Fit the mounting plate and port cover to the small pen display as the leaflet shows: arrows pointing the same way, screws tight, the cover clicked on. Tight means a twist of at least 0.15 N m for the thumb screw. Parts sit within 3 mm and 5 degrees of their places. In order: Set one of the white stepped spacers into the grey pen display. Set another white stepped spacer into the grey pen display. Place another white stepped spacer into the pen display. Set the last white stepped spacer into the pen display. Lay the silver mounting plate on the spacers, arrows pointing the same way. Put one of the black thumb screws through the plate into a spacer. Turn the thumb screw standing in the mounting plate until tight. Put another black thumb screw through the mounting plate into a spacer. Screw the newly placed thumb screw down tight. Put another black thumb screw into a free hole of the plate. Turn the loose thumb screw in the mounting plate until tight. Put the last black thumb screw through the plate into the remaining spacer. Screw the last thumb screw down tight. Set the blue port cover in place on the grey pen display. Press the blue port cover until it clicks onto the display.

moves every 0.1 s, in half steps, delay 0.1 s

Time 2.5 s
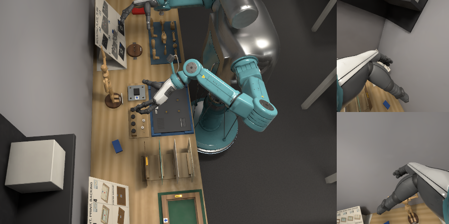C563 R470744477473542413404494527096t515488623i521606624m504606625e499784554 L479747391416549524521489597096t515512623i521394624m504394625e582728362

hold
B499504502
B498514507
B497527513
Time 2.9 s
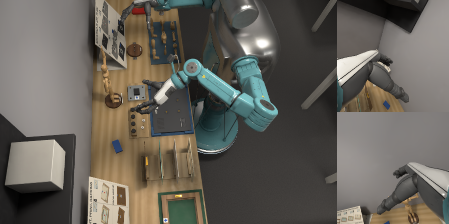C563 R471743475474542413404494526096t515488623i521606624m504606625e499784550 L480747389416549523521489597096t515512623i521394624m504394625e584728359

B496539519
B494549523
B492556527
B492561529
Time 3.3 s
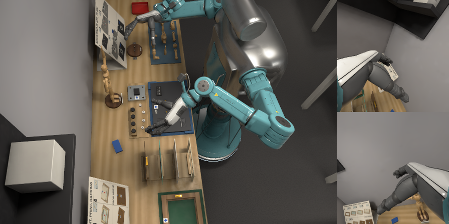C563 R478744446480542412402494519096t515488623i521606624m504606625e501784525 L493747361415549517514489598096t515512623i521394624m504394625e599728340

B492563530
B491562530
B492559529
B493552525
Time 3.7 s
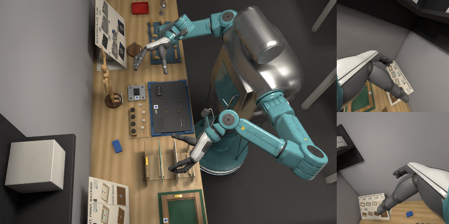C563 R491743410488543410401494510096t515488623i521606624m504606625e506784490 L514747326413549510505489599096t515512623i521394624m504394625e621728315

B494544521
B495533516
B497522511
B499509505
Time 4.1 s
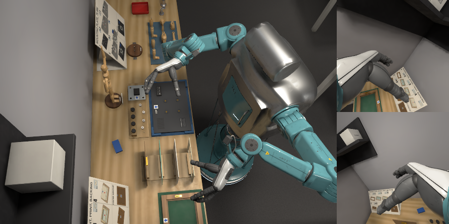C563 R501743389493543410400494505096t515488623i521606624m504606625e511784471 L528747307413549506500489599096t515512623i521394624m504394625e634729302

hold
hold
Rm500499500 B500501500
Ri498500500m500488501
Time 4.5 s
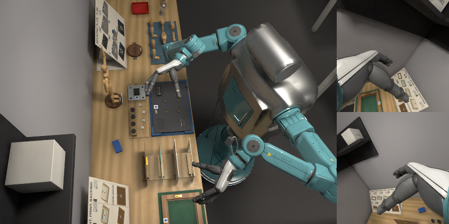C563 R500743390493542410400494505096t515488623i521606624m504606625e511784471 L527747308413549505500489599096t515512623i521394624m504394625e635728302

Ri496500500m500457488
Ri495500500m501442464
Rm502456455
Ri498500500m502480466
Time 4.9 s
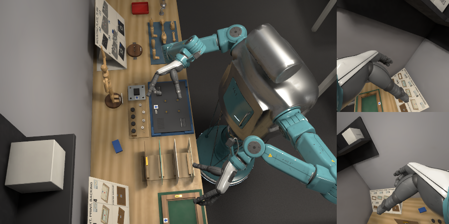C563 R500743390493542410400494505073t515488623i516605624m505548593e511784470 L527747307413549505500489599096t515512623i521394624m504394625e635728301

Rm501495485
Rm500498493
Rm500500495
R499506504t500505501i500495501
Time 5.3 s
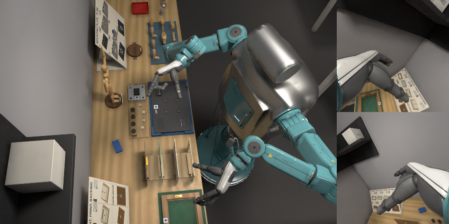C563 R500743389493542410400494505072t515488623i516605624m506543576e511784470 L528747307413549505500489599096t515512623i521394624m504394625e635728301

R495518512503498500500t500510501i500490501
R487538523506498500500t500512501i500489501
R478562540507496501500t500513500i500487500
R475580550508494499500t500512500i500487500
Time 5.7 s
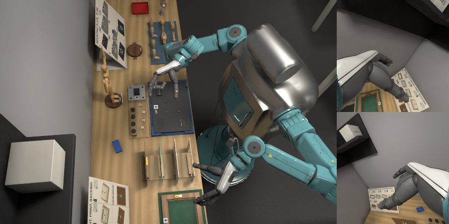C563 R498751394494545411400494503052t515501624i516592625m506544575e512790477 L528747307413549505500489599096t515512623i521394624m504394625e635728301

R474586554508494499500t500513500i500487500
R474586554510494501500t500503500i500497500
R474586551510494501500t500513499i500489499m500500498
R472588553511494499500t500501500i500498500m500500499e545538591
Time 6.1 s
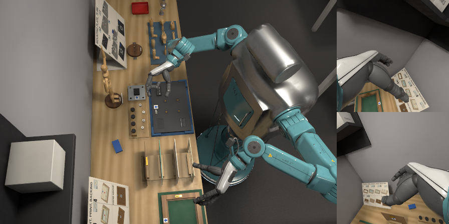C563 R493769405498551414400493498035t515512624i516581625m506544574e520803494 L528747307413549505500489599096t515512623i521394624m504394625e635728301

R474588554511494499500t500503500i500496500
R472586556510494501500t500505500i500494500
R474586554510494501500t501523496i502477495m500500498
R472588553510494501500t500502500i499500500m500500501
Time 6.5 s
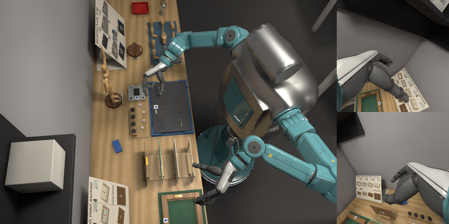C563 R488788417502557418400493493019t516522624i516569624m506544573e531808512 L528747307413549505500489599096t515512623i521394624m504394625e635728301

R472588553511494499500
R472586553511494499500
R474586554510494501500
R474588554510494501500
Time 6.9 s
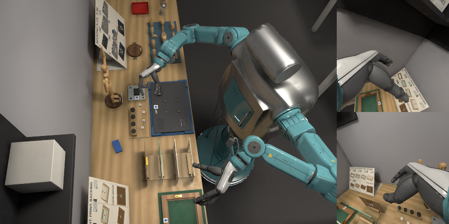C563 R482806428506563423401494488026t515518624i515575625m506544574e541809524 L528747307413549505500489599096t515512623i521394624m504394625e635728301

R474588554510494501500
R472586553510494501500
R472588553511494499500
R474588554511494499500
